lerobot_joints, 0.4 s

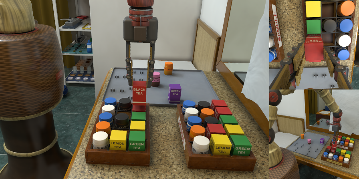R joints 24 22 33 83 1 41 60, 583 -244 177, 1 0 -100, -99 -10 -1, 41. Torso joints 266. Base. Camera 658 -889 459, -12 89 -44, 99 15 2
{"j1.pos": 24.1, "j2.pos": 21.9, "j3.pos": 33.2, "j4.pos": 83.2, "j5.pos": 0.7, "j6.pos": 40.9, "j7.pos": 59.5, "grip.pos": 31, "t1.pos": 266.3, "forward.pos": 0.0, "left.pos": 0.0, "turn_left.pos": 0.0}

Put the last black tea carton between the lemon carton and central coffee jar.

{"j1.pos": 32.3, "j2.pos": 23.7, "j3.pos": 32.6, "j4.pos": 81.3, "j5.pos": -0.2, "j6.pos": 41.7, "j7.pos": 52.4, "grip.pos": 30, "t1.pos": 266.3, "forward.pos": -0.1, "left.pos": 0.1, "turn_left.pos": 0.0}
